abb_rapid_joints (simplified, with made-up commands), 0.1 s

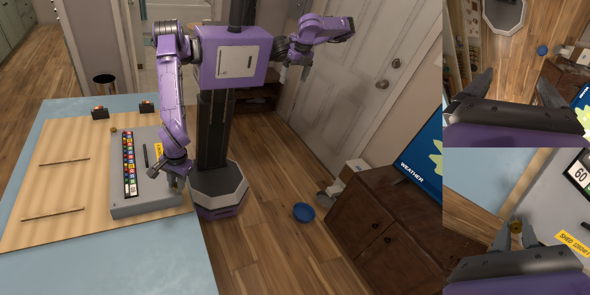R joints 125 16 0 71 5 -63 -125, 599 -362 934, -1 0 -100, -69 -72 0, 26. L joints 148 65 67 137 -14 -116 107, 301 197 1134, 0 0 -100, 0 100 0, 94. Torso joints 765. Base. Camera 1115 -430 1562, -70 28 -66, 30 95 9
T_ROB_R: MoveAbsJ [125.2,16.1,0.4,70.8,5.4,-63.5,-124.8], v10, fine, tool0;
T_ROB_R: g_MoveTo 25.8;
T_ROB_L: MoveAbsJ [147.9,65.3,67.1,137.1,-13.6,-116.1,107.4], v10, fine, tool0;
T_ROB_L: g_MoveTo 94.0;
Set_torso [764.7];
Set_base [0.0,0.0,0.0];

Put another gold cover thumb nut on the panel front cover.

T_ROB_R: MoveAbsJ [123.8,16.1,0.6,70.7,4.8,-61.8,-125.3], v80, fine, tool0;
T_ROB_R: g_MoveTo 0.1;
T_ROB_L: MoveAbsJ [148.0,65.4,67.1,137.2,-13.6,-116.2,107.5], v10, fine, tool0;
